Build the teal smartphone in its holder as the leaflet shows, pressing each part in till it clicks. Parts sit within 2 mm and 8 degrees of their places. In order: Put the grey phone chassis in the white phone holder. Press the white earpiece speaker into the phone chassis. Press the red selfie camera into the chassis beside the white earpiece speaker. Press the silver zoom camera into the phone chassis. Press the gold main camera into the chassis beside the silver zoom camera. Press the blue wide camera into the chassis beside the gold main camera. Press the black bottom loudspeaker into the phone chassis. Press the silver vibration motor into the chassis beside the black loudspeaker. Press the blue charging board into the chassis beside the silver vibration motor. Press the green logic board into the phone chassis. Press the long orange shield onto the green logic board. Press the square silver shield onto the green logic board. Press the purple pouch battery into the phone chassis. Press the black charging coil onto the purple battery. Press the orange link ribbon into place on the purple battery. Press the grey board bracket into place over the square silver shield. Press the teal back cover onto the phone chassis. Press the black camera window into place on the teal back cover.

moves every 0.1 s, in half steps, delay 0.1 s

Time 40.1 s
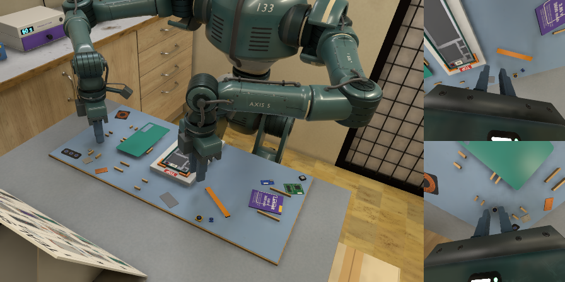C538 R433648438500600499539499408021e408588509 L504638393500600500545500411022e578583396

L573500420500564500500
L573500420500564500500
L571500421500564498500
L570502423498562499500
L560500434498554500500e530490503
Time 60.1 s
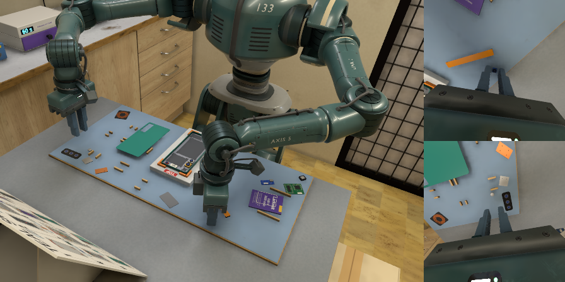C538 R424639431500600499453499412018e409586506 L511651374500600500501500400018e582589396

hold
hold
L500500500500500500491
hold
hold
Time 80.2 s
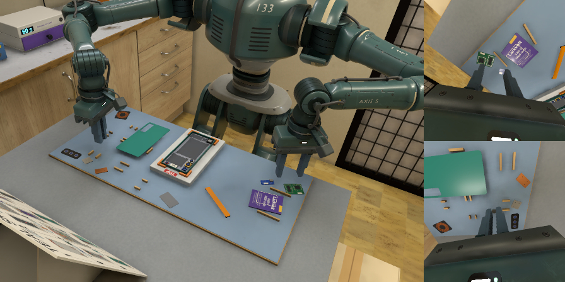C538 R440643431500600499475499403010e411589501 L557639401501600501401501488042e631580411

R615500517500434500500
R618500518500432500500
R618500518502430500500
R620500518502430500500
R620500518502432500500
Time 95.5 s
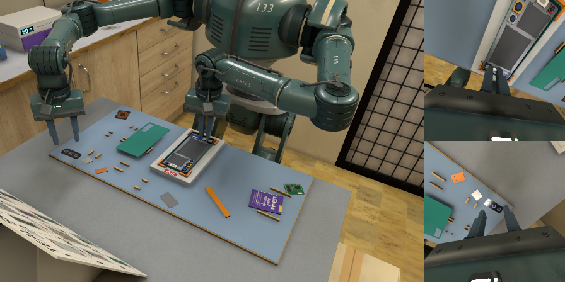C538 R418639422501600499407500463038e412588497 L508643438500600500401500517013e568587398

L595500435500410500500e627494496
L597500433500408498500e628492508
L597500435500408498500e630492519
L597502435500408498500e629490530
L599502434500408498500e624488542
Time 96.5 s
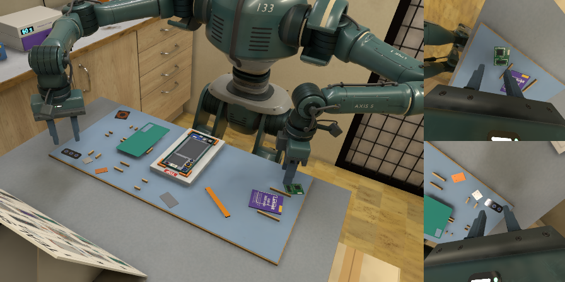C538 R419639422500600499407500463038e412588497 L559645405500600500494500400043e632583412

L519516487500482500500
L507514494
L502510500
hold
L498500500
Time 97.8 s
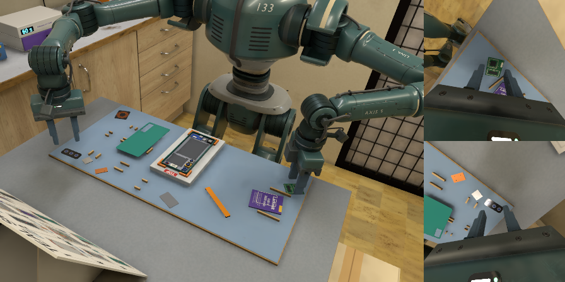C538 R419639422500600499407500463038e412588497 L563649402501600500506500400043e636583415

L500514502
L500512502
L500508500
L500506500
L500502500
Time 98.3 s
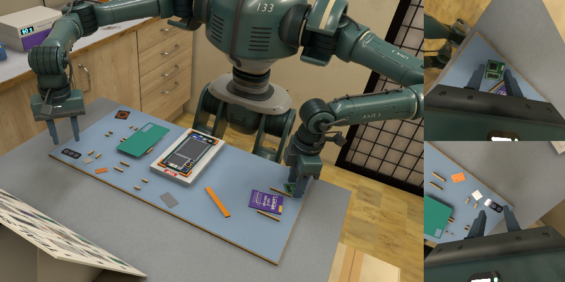C538 R419639422500600499407500463038e412588497 L564652402501600500506500400043e636584415

L500502500500498500487
hold
hold
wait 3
L500496498
L500490498
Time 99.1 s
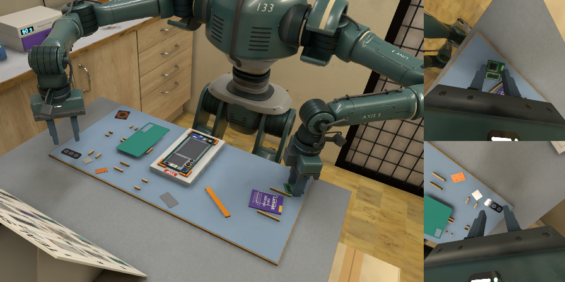C538 R419639422500600499407500463038e412588497 L564652402501600500507500400035e636584415

L500480500
L496472501500498500500
L484468504500486500500
L469470508500470500500
L446480513500446500500
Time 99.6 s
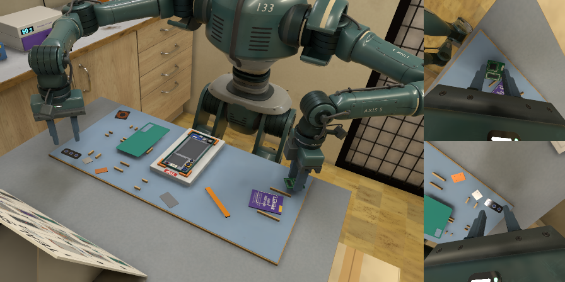C538 R419639422500600499407500463038e412588497 L562646402501600500512499401035e635583414

L424488517500426500500
L410494518502412500500e413512447
L404498520500404500500e406512451
L402500522500402500500e404518460
L403500524500402502500e398518470
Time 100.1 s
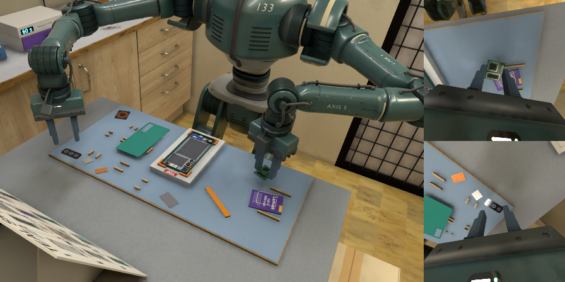C538 R419639422500600499407500463038e412587497 L541643407502600500574499432035e615586402

L400500522500400502500e400518477
L402500522500400500500e400520486
L402502522500402500500e402518493
L402500522498402500500e401512500
L404500520499402502500e403512507
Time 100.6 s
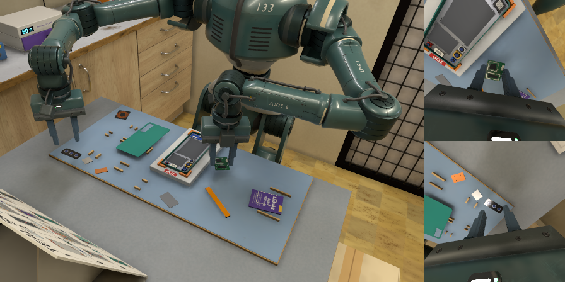C538 R419639422500600499407500463038e412588497 L514643413502600501598498520035e586591396

L406500519499406502500e409512514
L420500518499418502500e422510517
L437500513498436500500e440508517
L463504507500460500500e464504511
L482506502500480502500
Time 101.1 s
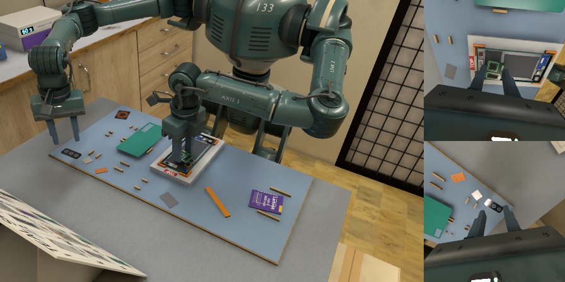C538 R418639422500600499407500463038e412588497 L491643418501600500554499584035e563594400

L494508501
L498508500500498500500
hold
hold
hold
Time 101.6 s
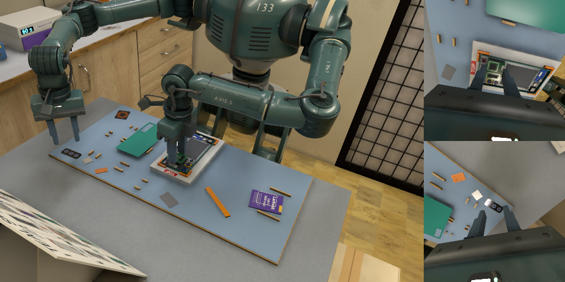C538 R419639422500600499407500463038e412588497 L488645418500600501546499589035e561595401

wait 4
L500504500498500500500
L500506500
L500508502
L500508500500502498500
hold
L498500500500500500514
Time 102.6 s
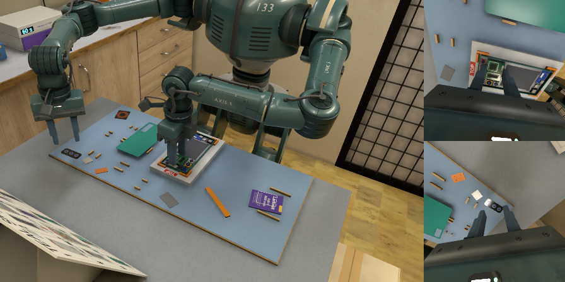C538 R419639422500600499407500463038e412588497 L489646418501600500546500589035e561595401

L498500500500500502503
hold
hold
hold
hold
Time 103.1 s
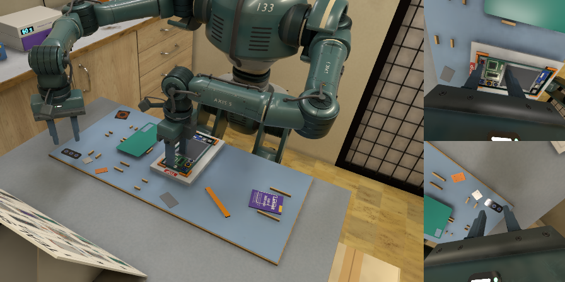C538 R419639422500600499407500463038e412588497 L488646418500600500547500588048e561595401

hold
hold
L500498500
hold
hold
L500500500500500500476
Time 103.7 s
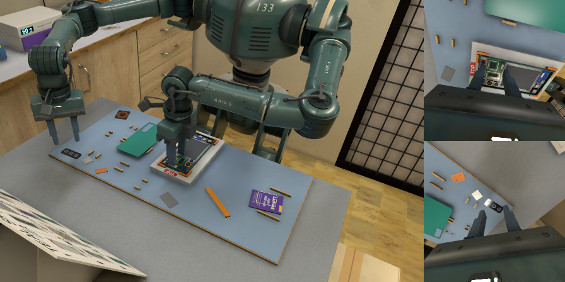C538 R419639422500600499407500463038e412588497 L488646418500600500547500588038e561595401

L502500500
hold
hold
hold
hold
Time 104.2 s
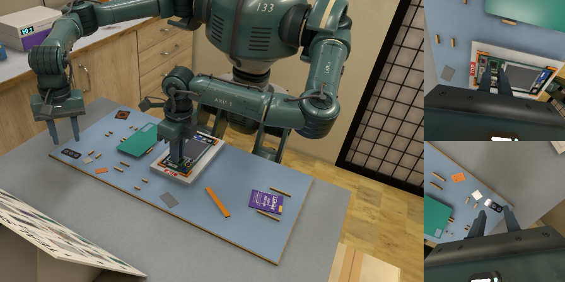C538 R419639422500600499407500463038e412588497 L489646418500600500547500588014e561595401

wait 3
L500502500
L500506500
L500508500
L500506500
hold
hold
R503502497 L500498500
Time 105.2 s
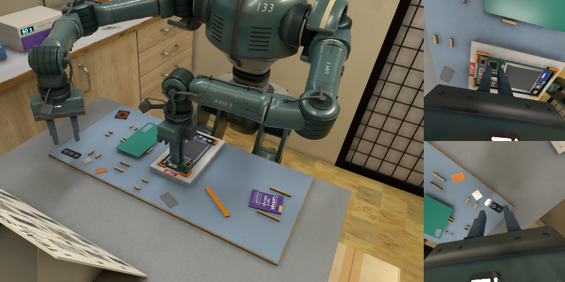C538 R419639422500600499407500463038e412588497 L489647418500600500547500588014e561596401

R513506493 L500490500
R529512485 L500478500
R548514476 L504472499
R566516465 L515470492500508498500
R574520459 L529472485500518498540
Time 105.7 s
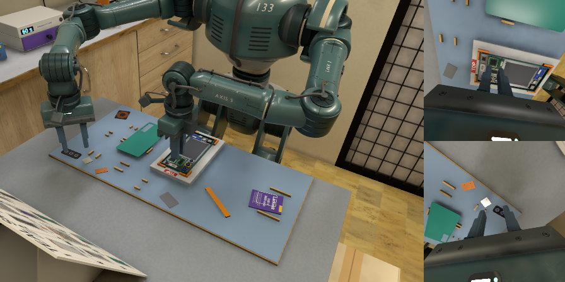C538 R427641417501600499407500463038e414589493 L489642418500600500547500588014e561594401

R569520462 L551478471500532500540
R555518472 L573486461500546500540
R534516481 L586494456500554500540
R517516492 L591498453500558500540e599488490
R505512497 L593500452501560498540e600484496
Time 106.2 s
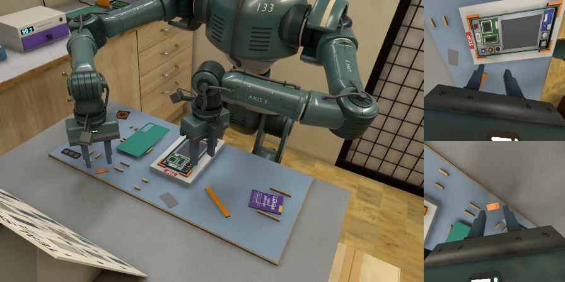C538 R441646410501600499407500463038e421592483 L507638409500600499578500563048e578591397

R502508500 L591500453501560498534e596484503
L593500452500560500500
L593500452500558500500
L593500452500558498500
L589500453500558498500
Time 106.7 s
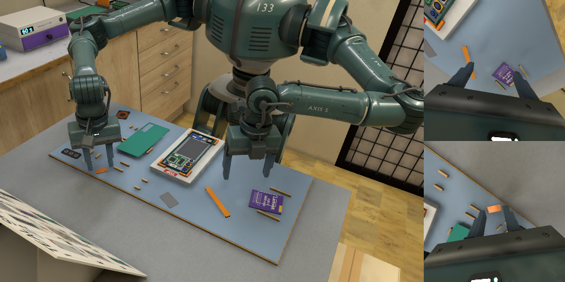C538 R442648409501600499407500463038e421593482 L533638395500600500599500512087e605587399

L575500461500550500500
L558502469500538500500
L536504481500524498500
L518504489500512498500
L507506496
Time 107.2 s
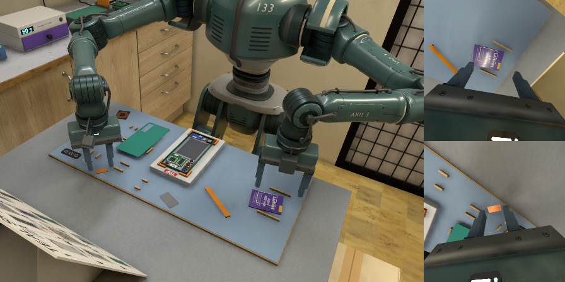C538 R442648409501600499407500463038e421593482 L549638387500600500597500476087e622585405

L502506500
L500504500
hold
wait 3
R500504498
R501508496500500502500
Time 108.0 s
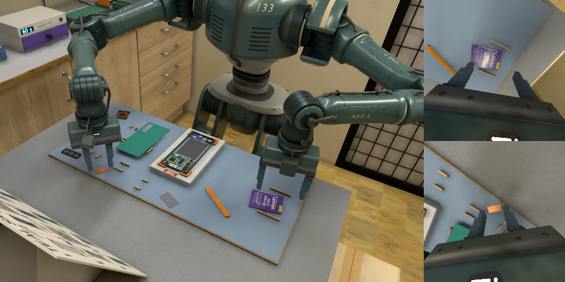C538 R442648409501600499407500463038e421593482 L550639387500600500597500475087e622585405

R501512498
R500514500
R500512500
R500508500
R500506500
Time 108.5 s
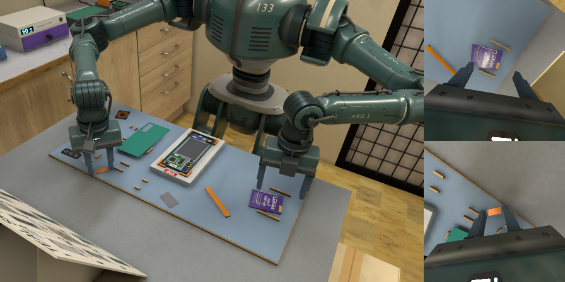C538 R442651409500600500407500463038e422594482 L550639387500600500597500475087e622585405

hold
R500502500500500500487
hold
hold
hold
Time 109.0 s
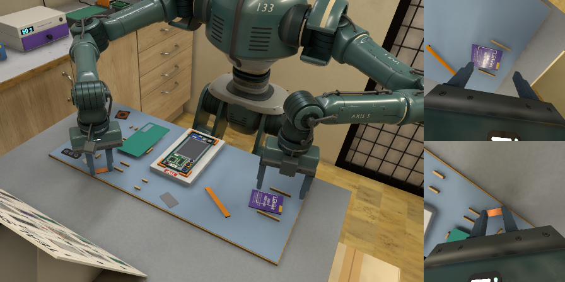C538 R442651409500600500407500463030e422594482 L550639387500600500597500475087e622585405

hold
R498502499498500500495
hold
hold
R498496500
R498488500
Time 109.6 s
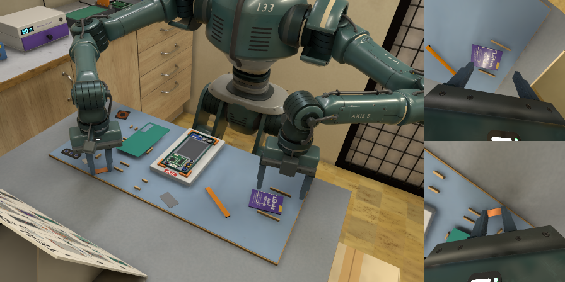C538 R442651409500600499407500463030e422594482 L550639387500600500597500475087e622585405

R502478500
R506470499500498500500
R517470502502492500500
R536474505502486500500e501482494
R564482509500474500500
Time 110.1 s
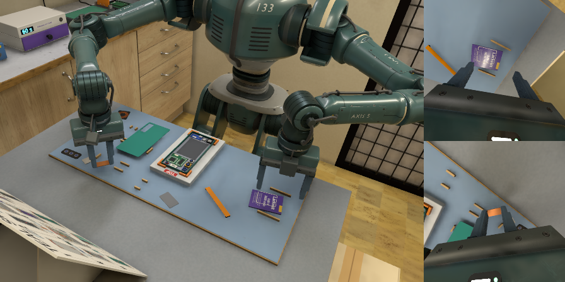C538 R444645409500600499409500459030e421592482 L550639387500600500597500475087e622585405

R590488513500464500500
R607496517502458500500
R613498517502456500500
R613500517500454498500
R610500518500456498500
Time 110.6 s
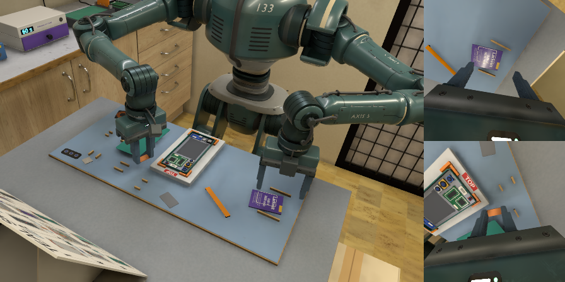C538 R471642414500600499430499429030e426591476 L550639387500600500597500475087e622586405

R595500516502462500500
R575500510500470500500
R547504505500482500500
R522506505500492500500
R507508502
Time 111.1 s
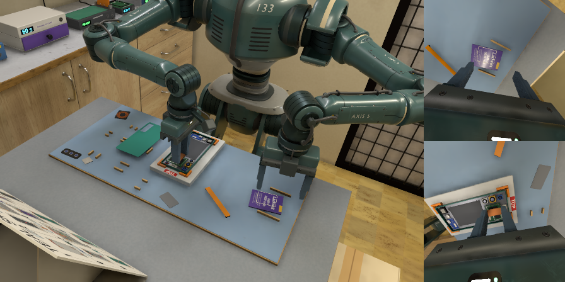C538 R491643417500600499452499412030e435592467 L550639387500600500597500475087e622586405

R502508500500498498500
hold
hold
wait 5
R498504500500502500500
R498506500502502501500
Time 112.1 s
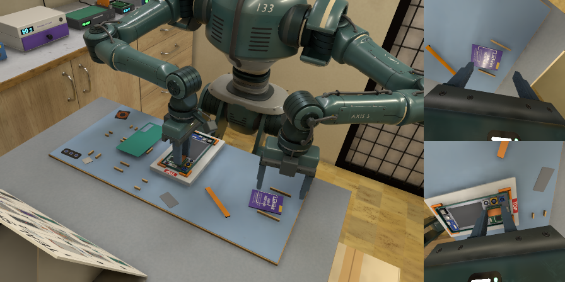C538 R492644417501600499454499411030e435592467 L550639387500600500597500475087e622586405

R500508500
R500506500
R500504500
R500502500500500498514
R500500500500500500503
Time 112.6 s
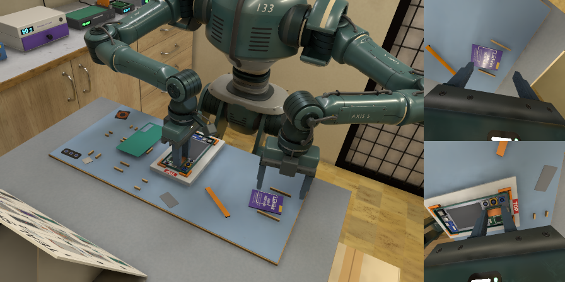C538 R491646417500600500453500412030e435593467 L550639387500600500597500475087e622586405

R500500500
hold
hold
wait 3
R500498500
hold
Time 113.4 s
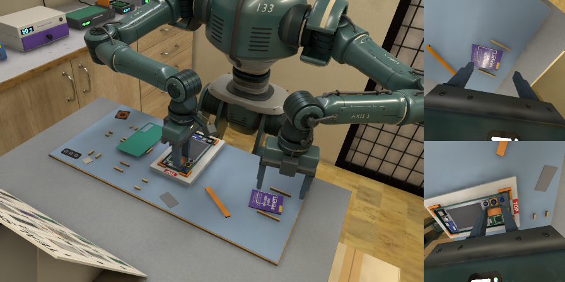C538 R492646417500600500453500412033e435593467 L550639387500600500597500475087e622586405

R500500500500500500477
hold
hold
hold
hold
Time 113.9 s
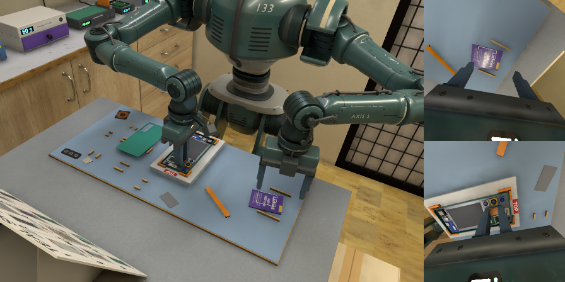C538 R492646417500600500453500412013e435593467 L550639387500600500597500475087e622586405

hold
R500502500
R500504500
R500506500
hold
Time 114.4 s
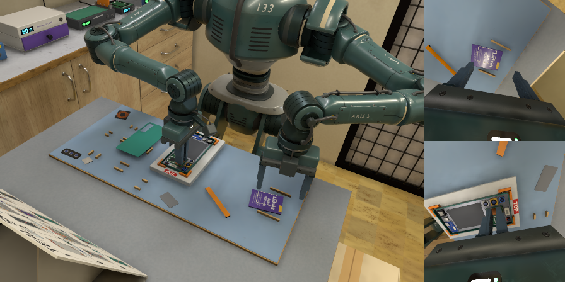C538 R492646417500600500453500412009e435593467 L550639387500600500597500475087e622586405

hold
R500498500
R500492500
R500484500
R496482501500498498500
R482486500500490500500
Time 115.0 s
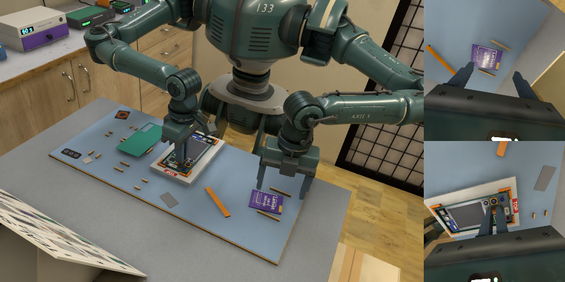C538 R492644417500600500453500412009e435592467 L550639387500600500597500475087e622586405

R465494500500480500517
R438498501500466500500
R414498501500452500500
R398500503500442500500
R389502503500436500500
